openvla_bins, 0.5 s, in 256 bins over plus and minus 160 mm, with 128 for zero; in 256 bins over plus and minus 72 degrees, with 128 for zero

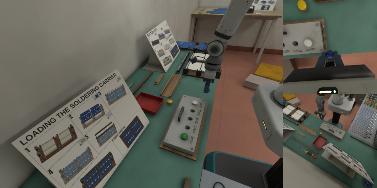R 338 -28 790, 6 79 61, 44 -58 69, 28. Base. Camera 1370, -6 -79 -61

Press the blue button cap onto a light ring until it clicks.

71 167 79 128 128 128 42 128 128 128
